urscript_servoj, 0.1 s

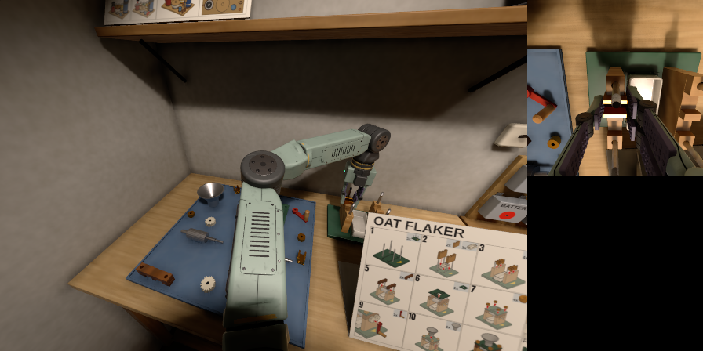R joints -7 107 91 75 73 93 -52, 741 -310 109, 1 0 -100, -27 -96 0, 29. Torso joints 601. Base. Camera 245 1 550, 83 1 -56, 1 -100 0
servoj([-0.1284, 1.8715, 1.5963, 1.3048, 1.2801, 1.6238, -0.9068])
rq_move(194)
set_torso([0.601])
set_base([0.000, 0.000, 0.0000])

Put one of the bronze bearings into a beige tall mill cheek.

servoj([-0.1285, 1.8701, 1.5973, 1.3057, 1.2812, 1.6223, -0.9072])
rq_move(171)
set_base([0.000, 0.000, 0.0001])
